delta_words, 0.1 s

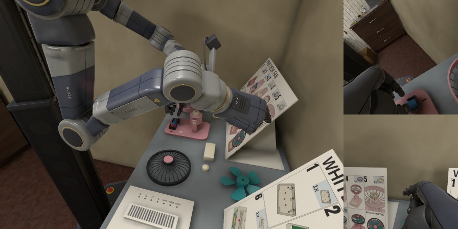R 176 252 383, 25 74 62, 92 0 -38, 72, tips 15 -12 123, 15 106 124, 6 44 75, -10 40 66, -21 39 60. L 1 423 679, 3 99 10, 96 0 -27, 7, tips 15 -31 124, 15 -62 125, 6 -44 74, -10 -40 66, -21 -39 60. Base. Camera 490, -2 54 84, 100 3 0

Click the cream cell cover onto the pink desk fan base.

R right 0 close 1t500500500i500500500m500500500r500500500l500500501 L left 5 up 17 near 4 tipaway 1 ccw 7 open 20t500516500i499483500m500500499r500500500l500500499 B500500500
